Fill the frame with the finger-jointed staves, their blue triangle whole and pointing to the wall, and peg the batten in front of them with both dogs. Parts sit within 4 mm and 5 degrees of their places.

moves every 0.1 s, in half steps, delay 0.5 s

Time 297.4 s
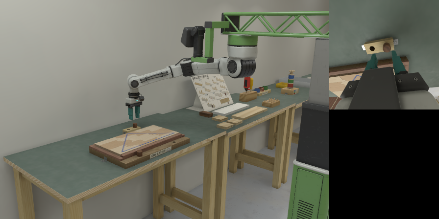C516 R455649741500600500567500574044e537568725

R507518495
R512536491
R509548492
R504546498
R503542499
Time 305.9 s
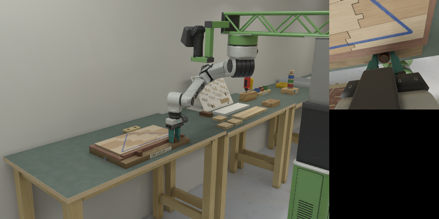C516 R515659677500600500568500573038e568574740

R470442464
R479464476
R487478486
R492490493
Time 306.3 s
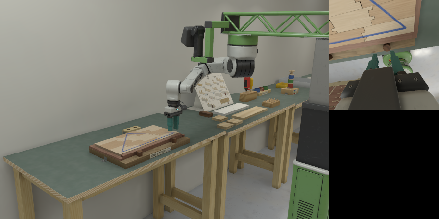C516 R511640673500600500568500574043e561562740

R497496498
hold
hold
hold
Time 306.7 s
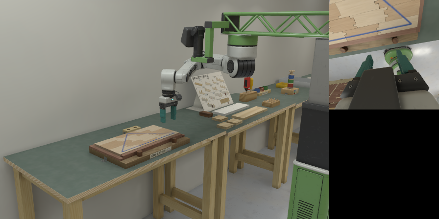C516 R506629667500600500568500573071e554557737

hold
hold
hold
hold
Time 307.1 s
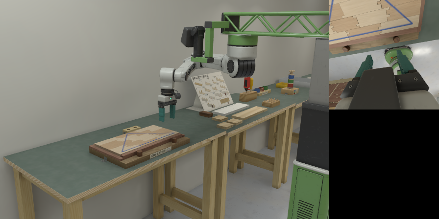C516 R505628667500600500568500573071e553557737

hold
hold
hold
hold
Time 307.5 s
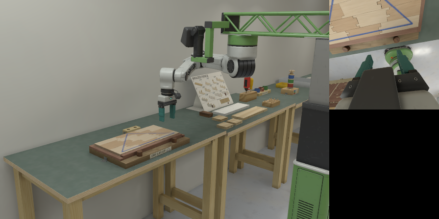C516 R505628667500600500568500573071e553557737

hold
hold
hold
hold
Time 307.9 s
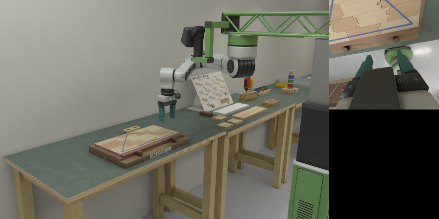C516 R505628667500600500568500573071e553557737

done
